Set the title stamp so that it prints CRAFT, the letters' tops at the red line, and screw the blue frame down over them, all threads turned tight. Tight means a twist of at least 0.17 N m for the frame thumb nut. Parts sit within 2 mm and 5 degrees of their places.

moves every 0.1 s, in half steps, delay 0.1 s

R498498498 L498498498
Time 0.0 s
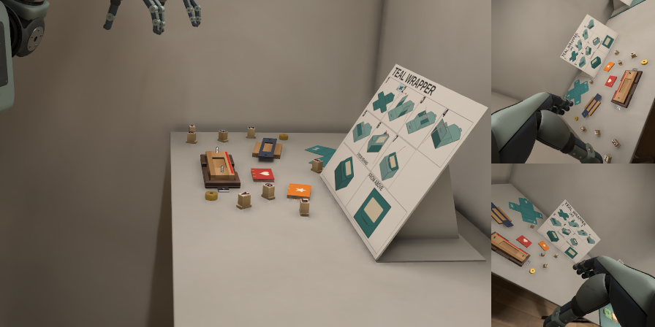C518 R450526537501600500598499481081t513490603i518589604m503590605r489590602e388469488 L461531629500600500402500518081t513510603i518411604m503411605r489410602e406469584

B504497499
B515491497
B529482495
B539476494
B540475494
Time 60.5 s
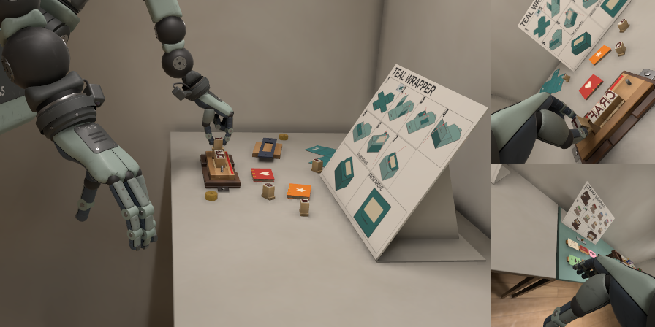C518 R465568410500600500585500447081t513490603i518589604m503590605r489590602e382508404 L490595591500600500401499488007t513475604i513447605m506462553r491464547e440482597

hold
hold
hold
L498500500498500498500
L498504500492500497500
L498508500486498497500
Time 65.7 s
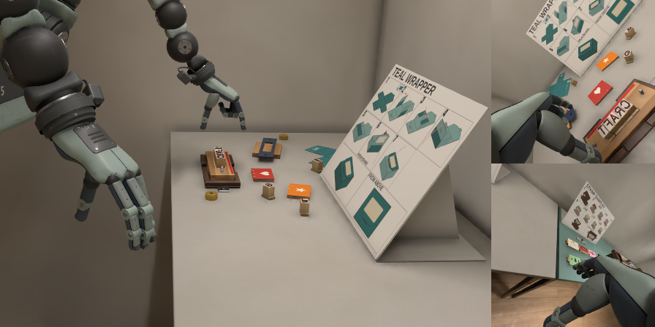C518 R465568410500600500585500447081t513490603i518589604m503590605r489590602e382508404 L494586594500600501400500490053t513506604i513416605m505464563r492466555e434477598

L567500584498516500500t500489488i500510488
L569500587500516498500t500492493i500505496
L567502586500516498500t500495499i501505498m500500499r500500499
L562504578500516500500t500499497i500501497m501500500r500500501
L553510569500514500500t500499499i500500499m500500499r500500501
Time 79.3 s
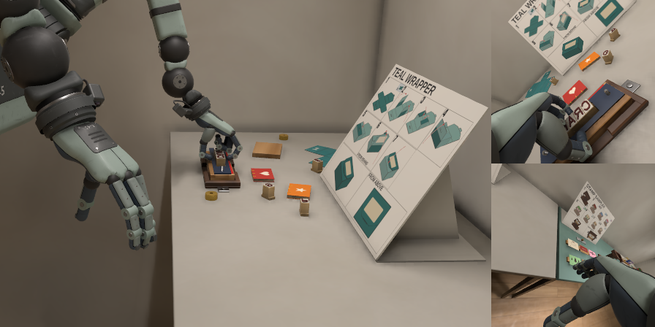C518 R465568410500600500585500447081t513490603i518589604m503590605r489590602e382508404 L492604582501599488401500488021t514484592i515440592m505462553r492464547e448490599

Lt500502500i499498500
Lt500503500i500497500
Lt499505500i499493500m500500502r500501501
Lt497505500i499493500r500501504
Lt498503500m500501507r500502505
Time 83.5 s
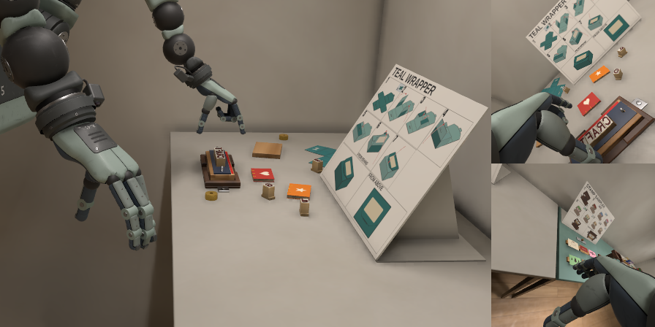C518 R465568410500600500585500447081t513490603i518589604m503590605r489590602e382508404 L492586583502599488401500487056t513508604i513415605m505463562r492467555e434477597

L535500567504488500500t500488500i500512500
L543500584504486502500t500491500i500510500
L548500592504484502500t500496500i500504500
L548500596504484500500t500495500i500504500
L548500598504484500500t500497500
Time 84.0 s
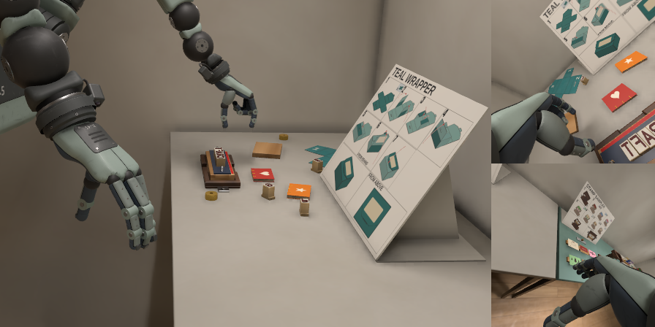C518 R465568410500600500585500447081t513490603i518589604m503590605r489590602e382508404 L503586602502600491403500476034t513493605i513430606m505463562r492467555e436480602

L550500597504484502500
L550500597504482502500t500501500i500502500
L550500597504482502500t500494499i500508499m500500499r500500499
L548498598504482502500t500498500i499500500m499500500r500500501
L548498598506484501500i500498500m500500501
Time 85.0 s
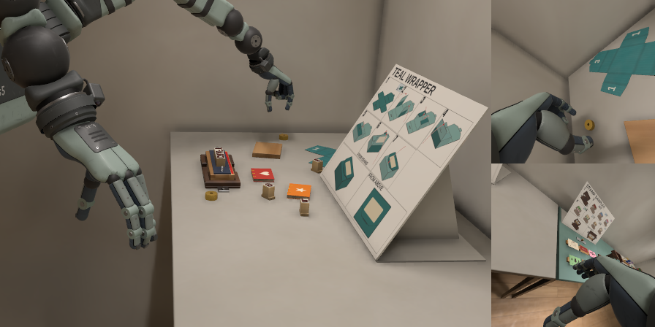C518 R465568410500600500585500447081t513490603i518589604m503590605r489590602e382508404 L530587651500600499414500449028t513489605i513432605m505463563r492467556e450503613

L518530540502494498500
L508540521502496498500
L501544506
L498540500
L498528498
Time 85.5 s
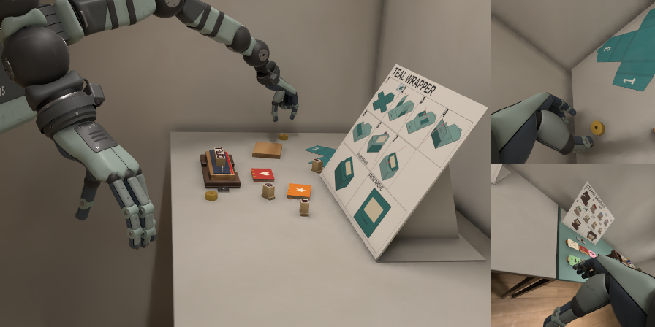C518 R465568410500600500585500447081t513490603i518589604m503590605r489590602e382508404 L534597659500600500416500446028t513489605i513432605m505463563r492467556e455517615

L498518498
L498508498
L498502500
hold
hold
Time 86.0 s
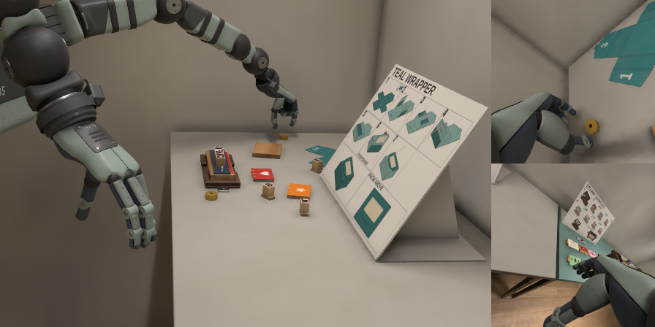C518 R465568410500600500585500447081t513490603i518589604m503590605r489590602e382508404 L534601659501600500416500446028t513489605i513432605m505463563r492467556e455521615

hold
hold
hold
L498496498
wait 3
L498500496t500496500i500503500
L499500494m500500499r500500499
L499500492t500490499i500509499m500500498r500500498
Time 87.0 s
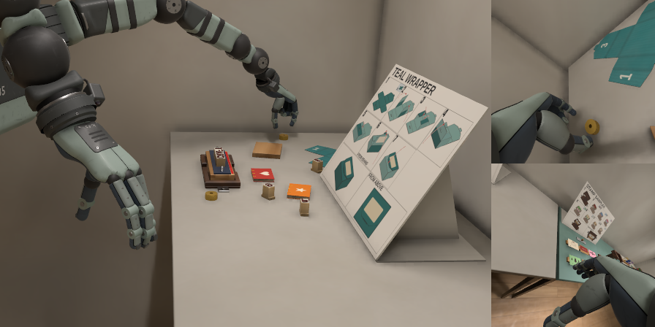C518 R465568410500600500585500447081t513490603i518589604m503590605r489590602e382508404 L534601658501600500416500446026t513487605i513434605m505463563r492467556e455521615

L501502492500500502500t500499500i500502500m500501500r500499500
L501504492m500500501r500500501
L499506494m500500501r500500501
L498506498t500501500
L496508500
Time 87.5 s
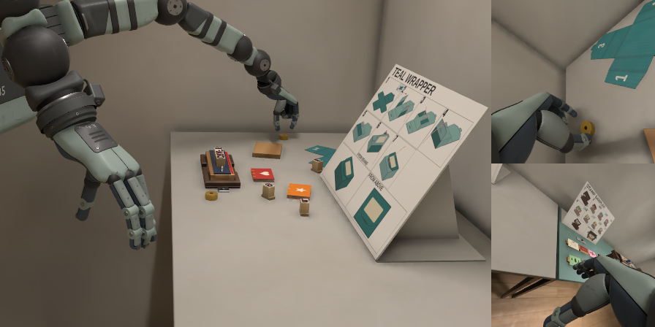C518 R465568410500600500585500447081t513490603i518589604m503590605r489590602e382508404 L535602657500600500416500446022t513485605i513437605m505464562r492466556e456522614

L496510500
L498510498
L498508498
L498508500
L496508500
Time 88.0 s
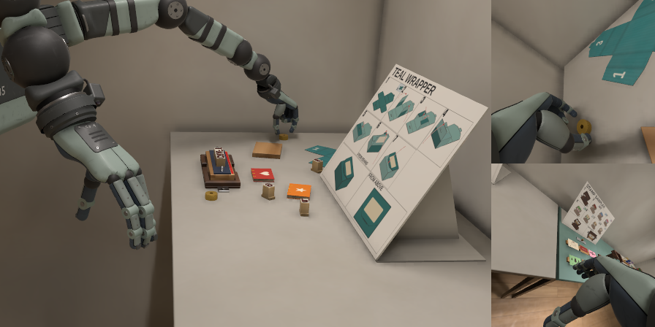C518 R465568410500600500585500447081t513490603i518589604m503590605r489590602e382508404 L535605657500600500416500446022t513485605i513437605m505464562r492466556e457523614

L496508500
L498506500
L498506500
L496504500
L494504503
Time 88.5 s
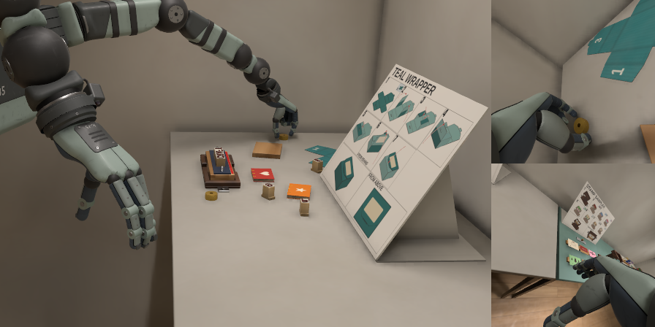C518 R465568410500600500585500447081t513490603i518589604m503590605r489590602e382508404 L535607657500600500416500446022t513485605i513437605m505464562r492466556e457526614

L496504502
L496504500
L496504500
L496502500
L496502500
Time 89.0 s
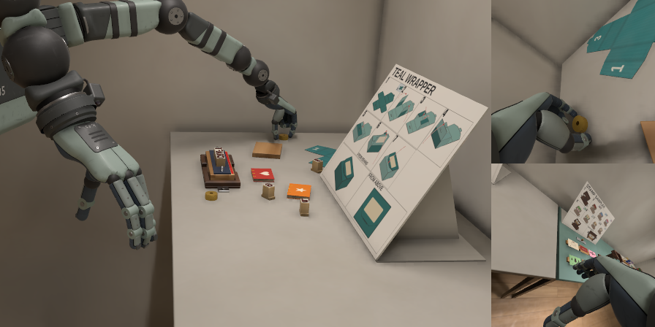C518 R465568410500600500585500447081t513490603i518589604m503590605r489590602e382508404 L534609657500600500416500446022t513485605i513437605m505464562r492466556e457527615

L496498500
hold
L498498500
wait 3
Lt500496500i500503500
Lt500494500i500505500
hold
Lt500495500i500505500
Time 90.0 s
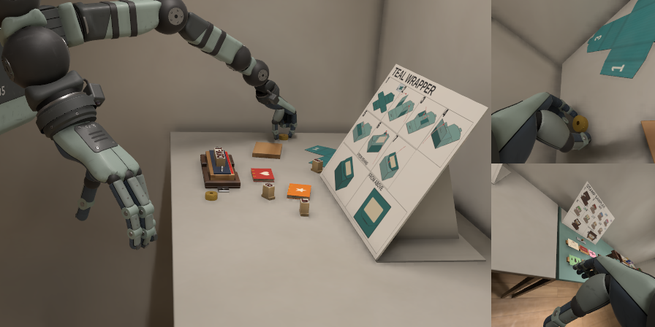C518 R465568410500600500585500447081t513490603i518589604m503590605r489590602e382508404 L534609658500600500416500446018t513482605i513439605m505464562r492466556e457527615

Lt500495500i500505500
Lt500495500i500505500
Lt500500499i500501500
Lt500495498i501507498m500500499r500500499
Lt501489496i502512496m500500497r500500497
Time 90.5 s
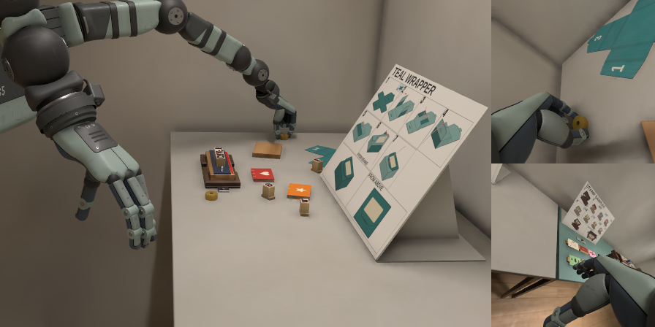C518 R465568410500600500585500447081t513490603i518589604m503590605r489590602e382508404 L534608658500600500416500446011t513477605i513442606m505464562r492466556e457527615

Lt501484495i502516495
L496492500i502514496m500500497
L496482500m500500497r500500498
L498466498t501486496r500500498
L498448498m500500497r500500498
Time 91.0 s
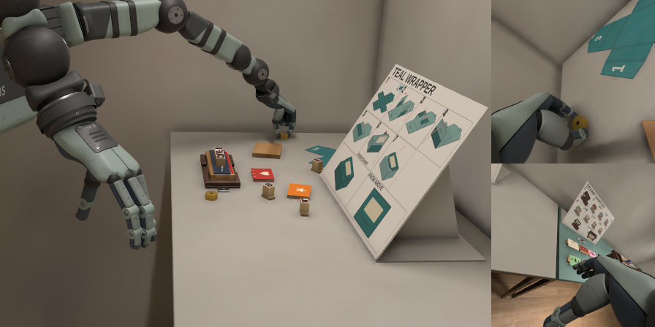C518 R465568410500600500585500447081t513490603i518589604m503590605r489590602e382508404 L534607658500600500416500446009t513476604i513444605m505463559r492466553e457526615

L498430496
L495422494m500500497r500500498
L488428483500504500500
L474442466500508500500
L458460446500514500500m500499498r500499498
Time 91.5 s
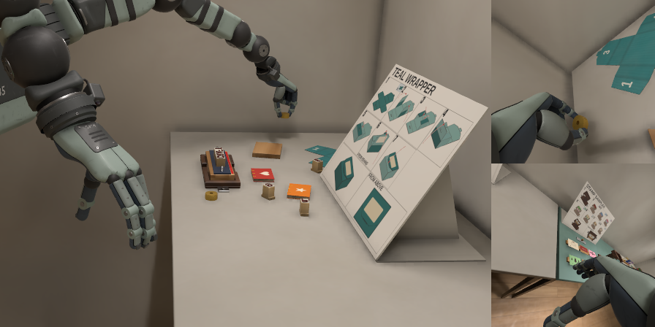C518 R465568410500600500585500447081t513490603i518589604m503590605r489590602e382508404 L533591656500600500416500446009t513475604i513444605m505463555r492466550e453512614

L444478425500518500500
L435492412500520500500
L430496407500522500500
L428498405500524500500r500499499
L428500405498524502500
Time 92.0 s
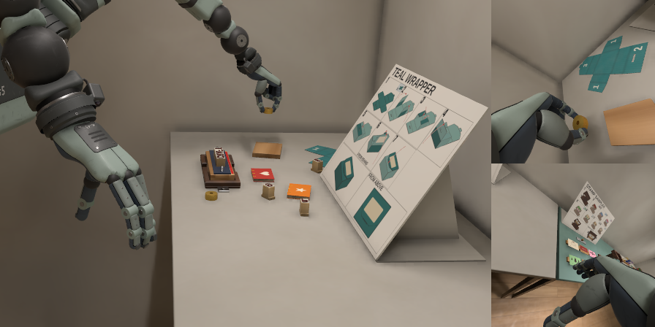C518 R465568410500600500585500447081t513490603i518589604m503590605r489590602e382508404 L519585638501600501408501460010t513475604i513444605m505462553r492465548e444492610

L428500407498524502500
L428498407500524500500
L428500409500524500500
L429500411498522500500
L437506420498520500500
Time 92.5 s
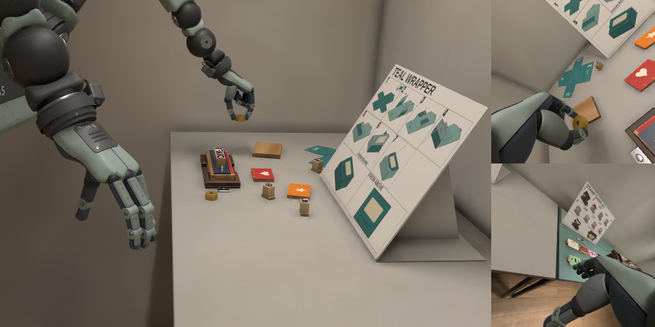C518 R465568410500600500585500447081t513490603i518589604m503590605r489590602e382508404 L500585614501600501402501480010t513475604i513444605m505462553r492464547e435480604

L449516437500516500500
L465530457500510502500
L482540480500506502500
L491536493
L496526500
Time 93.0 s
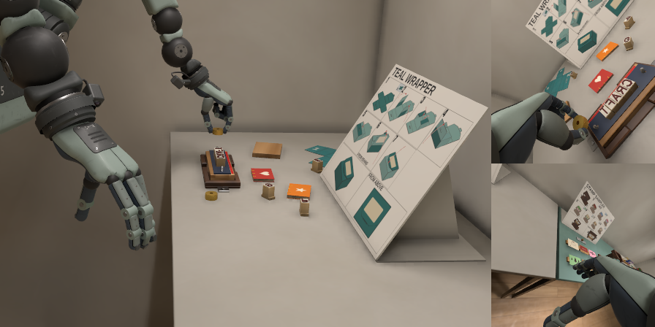C518 R465568410500600500585500447081t513490603i518589604m503590605r489590602e382508404 L489591600500600501400500492010t513475604i513444605m505462553r492464547e435480602

L498514500
L498506500
hold
hold
hold
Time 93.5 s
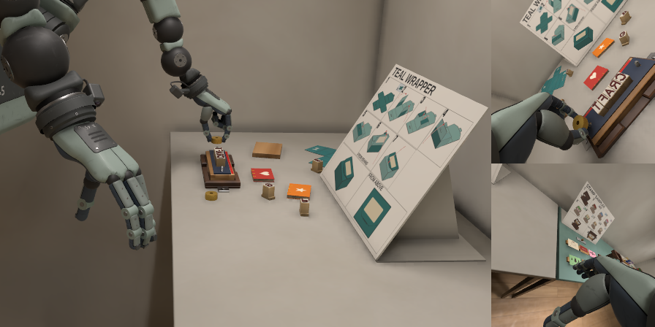C518 R465568410500600500585500447081t513490603i518589604m503590605r489590602e382508404 L489595600500600501400500492010t513475604i513444605m505462553r492464547e438482603

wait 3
L500500502
hold
L498500502
hold
hold
L498502498
L498504496
L496506496498500498500
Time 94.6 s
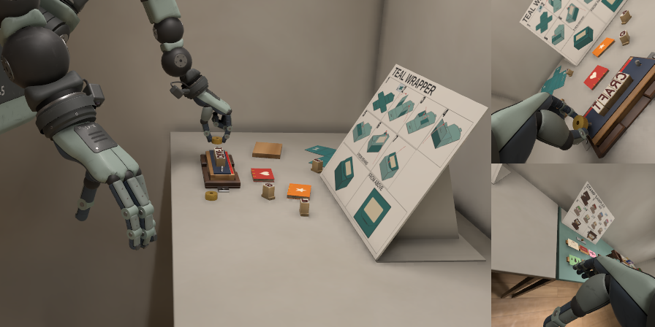C518 R465568410500600500585500447081t513490603i518589604m503590605r489590602e382508404 L489596600500600501400500492010t513475604i513444605m505462553r492464547e438483603

L496506496
L498506500t502487496
L500504502
L500502504
L500502502
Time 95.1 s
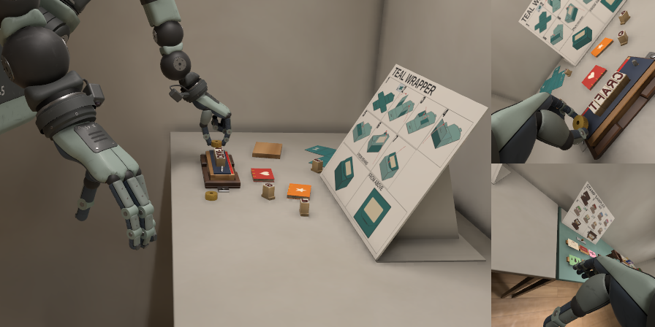C518 R465568410500600500585500447081t513490603i518589604m503590605r489590602e382508404 L489598599501600500400501492010t514476604i513444605m505462553r492464547e439484604

L500502504
L500502502
L500504502
L498504500
hold
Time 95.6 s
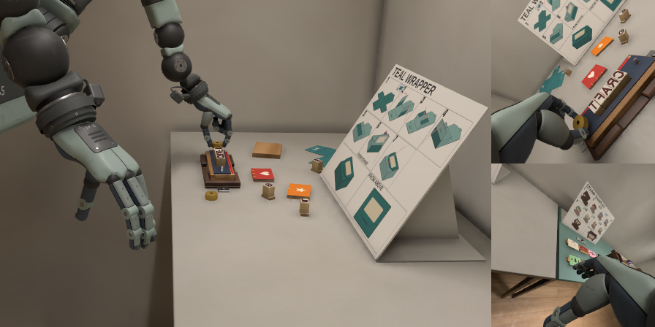C518 R465568410500600500585500447081t513490603i518589604m503590605r489590602e382508404 L489598599501600500400501492010t514476604i513445605m505462553r492464547e440485604

hold
hold
L498500500
L498504500
L498506500
L498506502
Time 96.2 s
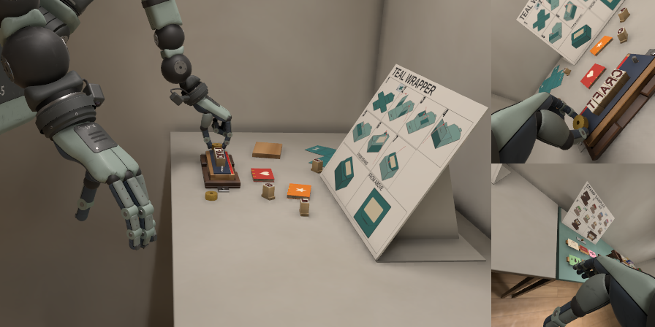C518 R465568410500600500585500447081t513490603i518589604m503590605r489590602e382508404 L489600599501600500400501492010t514476604i513445605m505462553r492464547e441486604

hold
hold
L498502500500500502500
hold
hold
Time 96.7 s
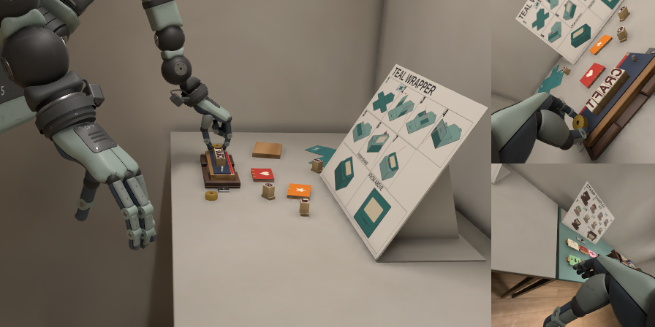C518 R465568410500600500585500447081t513490603i518589604m503590605r489590602e382508404 L489600599500600500400500492010t514476604i513445605m505462553r492464547e441486604

Lt501494498i501506498m500500501r500500501
Lt500504500i500496500m500500502
Lt500505500i500495500r500501502
Li499496500m500500502r500501502
Lt501502500m500500502r500501502
Lt502501500i499500500r500500502
